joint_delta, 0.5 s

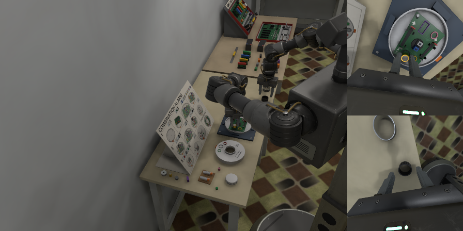R joints 88 30 -124 74 -56 7 23, 586 -322 50, 1 0 -100, -91 -42 -1, 58. L joints 83 -3 -113 72 -66 0 127, 520 11 48, 0 0 -100, -64 -77 0, 21. Torso joints 802. Base. Camera -350 964 1227, 64 -41 -65, -60 -79 -9

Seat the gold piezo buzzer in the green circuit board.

L493499497494504497497491 B500500500
